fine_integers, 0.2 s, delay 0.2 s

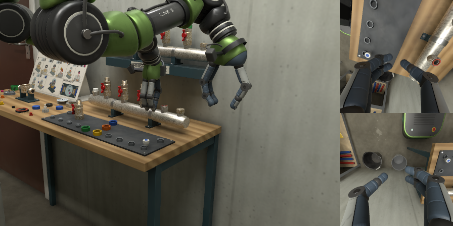R 378 -335 195, 0 0 -100, -8 100 0, 37, tips 0 -28 146, 12 27 147, -12 27 147. L 480 -24 108, 1 0 -100, 96 29 1, 16, tips 0 17 146, 12 -16 146, -12 -16 146. Base. Camera -298 -688 375, 77 58 -28, 61 -79 3
37767,-33474,19543,1305,-31353,-60,3710,0,-2764,14558,1152,2656,14665,-1151,2656,14665,47951,-2420,10804,18713,25172,62,1645,0,1725,14563,1151,-1631,14631,-1151,-1631,14628,0,0,0

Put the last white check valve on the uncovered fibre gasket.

37823,-33496,19518,1306,-31354,-65,3711,0,-2792,14563,1152,2622,14698,-1151,2622,14698,40056,-7102,7300,18729,25202,-12,1667,0,1728,14493,1151,-1644,14627,-1151,-1644,14623,-4,10,2
